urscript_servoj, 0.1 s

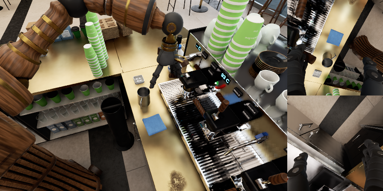R joints 53 0 62 0 -115 -90, 699 -237 1114, 0 0 -100, 0 100 0, 126, tips 0 -75 145, 23 74 147, 0 74 147, -23 74 147. L joints -22 119 74 -47 77 -130, 491 622 1280, 4 -16 -99, -39 -91 13, 126, tips 0 76 145, 23 -74 147, 0 -76 146, -23 -75 146. Torso joints 908. Camera 646 165 1773, -31 53 -79, 88 47 -3
servoj([0.9307, -0.0003, 1.0760, -0.0004, -2.0070, -1.5705]) # right
rq_move(0) # right
set_thumb([0.000, -0.075, 0.145]) # right
set_index([0.023, 0.074, 0.147]) # right
set_middle([0.000, 0.074, 0.147]) # right
set_ring([-0.023, 0.074, 0.147]) # right
servoj([-0.3817, 2.0797, 1.2840, -0.8146, 1.3479, -2.2663]) # left
rq_move(0) # left
set_thumb([0.000, 0.076, 0.145]) # left
set_index([0.023, -0.074, 0.147]) # left
set_middle([0.000, -0.076, 0.146]) # left
set_ring([-0.023, -0.075, 0.146]) # left
set_torso([0.908])

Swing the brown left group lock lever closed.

servoj([0.9330, -0.0012, 1.0714, -0.0014, -2.0054, -1.5703]) # right
servoj([-0.4024, 2.0866, 1.2667, -0.7896, 1.3504, -2.2843]) # left
rq_move(14) # left
set_middle([0.000, -0.071, 0.148]) # left
set_ring([-0.023, -0.074, 0.147]) # left
